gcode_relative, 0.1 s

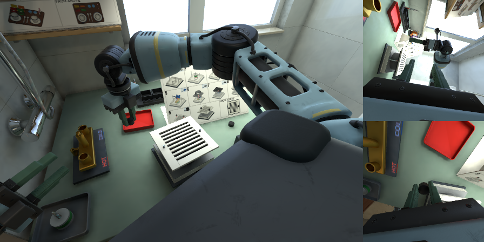R 539 -176 160, -1 0 -100, 28 -96 -1, 26. L 424 42 231, 40 -92 1, 0 1 100, 45. Base. Head -39 43. Camera 92 -52 557, 57 -46 -69, -63 -78 0

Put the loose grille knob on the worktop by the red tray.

T1 G91 G1 X11.7 Y3.5 Z-17.9 A-0.2 B-0.1 C-2.4 S0.0
